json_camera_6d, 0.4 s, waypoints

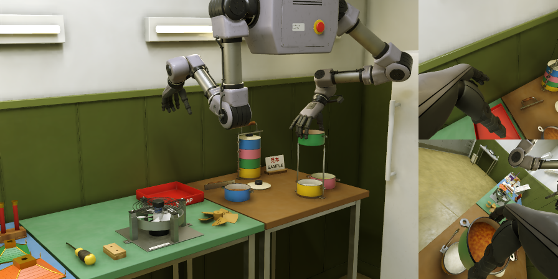R 428 -19 2080, -2 98 19, -73 12 -67, 96, tips 18 -17 120, 25 99 122, 5 102 122, -15 97 120, -43 116 92. L -108 -121 2015, 28 88 39, 54 19 -82, 96, tips 15 12 123, 26 -105 124, 5 -106 125, -16 -106 122, -40 -102 103. Base. Camera 664, -1 -98 -20
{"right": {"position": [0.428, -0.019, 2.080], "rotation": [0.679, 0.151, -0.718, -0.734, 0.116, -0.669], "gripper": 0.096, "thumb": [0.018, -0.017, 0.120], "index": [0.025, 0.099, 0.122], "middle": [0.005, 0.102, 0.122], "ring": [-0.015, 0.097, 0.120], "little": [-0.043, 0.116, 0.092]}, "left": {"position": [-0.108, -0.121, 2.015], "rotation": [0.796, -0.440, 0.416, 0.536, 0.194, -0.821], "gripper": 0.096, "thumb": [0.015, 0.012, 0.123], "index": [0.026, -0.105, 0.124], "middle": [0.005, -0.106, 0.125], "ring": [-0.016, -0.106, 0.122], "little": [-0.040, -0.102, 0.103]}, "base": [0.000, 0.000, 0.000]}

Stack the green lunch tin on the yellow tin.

{"right": {"position": [0.429, 0.096, 2.104], "rotation": [0.679, 0.155, -0.717, -0.734, 0.117, -0.669], "gripper": 0.088, "thumb": [0.017, -0.012, 0.122], "index": [0.025, 0.093, 0.123], "middle": [0.005, 0.098, 0.122], "ring": [-0.014, 0.089, 0.121], "little": [-0.042, 0.116, 0.092]}, "left": {"position": [-0.108, -0.121, 2.016], "rotation": [0.796, -0.441, 0.415, 0.536, 0.194, -0.821], "gripper": 0.096, "thumb": [0.015, 0.012, 0.123], "index": [0.026, -0.105, 0.124], "middle": [0.005, -0.106, 0.125], "ring": [-0.016, -0.106, 0.122], "little": [-0.040, -0.102, 0.103]}, "base": [0.000, 0.000, 0.000]}
